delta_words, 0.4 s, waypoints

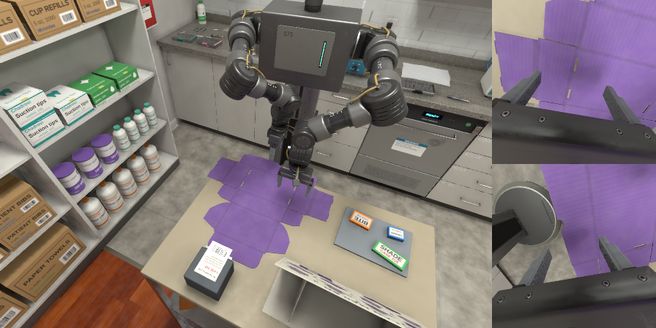R 140 818 859, -6 99 -12, -43 -13 -89, 80. L 197 820 654, 0 100 0, -90 0 43, 105. Base. Camera 895, 1 72 69, 100 -1 0

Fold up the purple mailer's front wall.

R down 30 away 1 tipaway 0 L right 1 down 28 away 2 tipaway 0 B500500500
